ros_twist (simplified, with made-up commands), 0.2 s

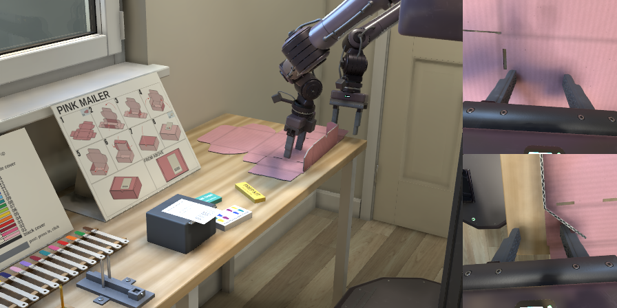R 345 -159 40, -2 24 -97, 100 5 0, 60. L 429 38 16, 18 0 -98, 1 -100 0, 70. Base. Camera -362 1713 713, 48 -80 -36, -85 -52 1

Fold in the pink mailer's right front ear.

right_twist: {linear: {x: 0.059, y: 0.093, z: -0.003}, angular: {x: 0.00, y: 0.00, z: 0.00}}
right_gripper: {position: 0.060}
left_twist: {linear: {x: 0.000, y: 0.000, z: 0.000}, angular: {x: 0.00, y: 0.00, z: 0.00}}
left_gripper: {position: 0.070}
cmd_vel: {linear: {x: 0.000, y: 0.000}, angular: {z: 0.00}}
